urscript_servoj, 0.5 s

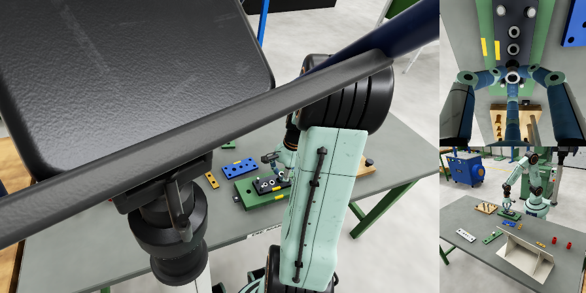R joints 32 4 127 9 39 -11, 291 -187 82, 2 -1 -100, 89 -46 2, 18, tips 0 -17 146, 15 8 146, -14 8 146. Torso joints 175. Base. Camera -119 211 759, 64 -25 -73, -33 -94 3
servoj([0.5557, 0.0710, 2.2159, 0.1596, 0.6795, -0.1950])
rq_move(223)
set_thumb([0.000, -0.017, 0.146])
set_index([0.015, 0.008, 0.146])
set_middle([-0.014, 0.008, 0.146])
set_torso([0.175])
set_base([0.000, 0.000, 0.0000])

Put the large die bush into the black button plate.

servoj([0.5543, 0.0967, 2.2223, 0.1720, 0.6543, -0.2151])
rq_move(250)
set_thumb([0.000, -0.008, 0.142])
set_index([0.002, 0.001, 0.140])
set_middle([-0.002, 0.001, 0.140])
